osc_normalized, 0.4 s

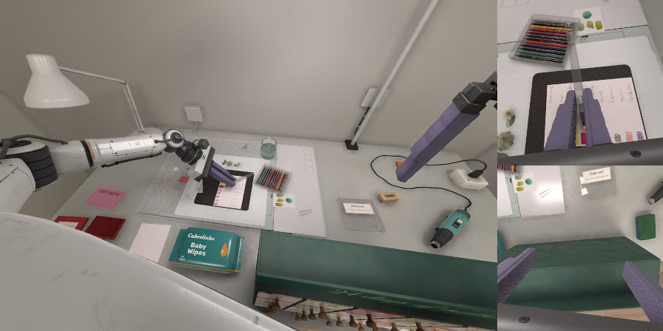R 390 -201 399, 0 0 -100, 0 -100 0, 128. L 503 234 50, 19 -65 -74, -96 -27 0, 11. Base. Head 21 49. Camera 143 28 611, 62 24 -75, 36 -93 0

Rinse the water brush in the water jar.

[0.000, 0.000, 0.000, 0.000, 0.000, 0.000, -1.00, 0.030, -0.112, 0.000, 0.000, 0.000, 0.000, 0.86, 0.000, 0.000, 0.000, 0.000, 0.000]
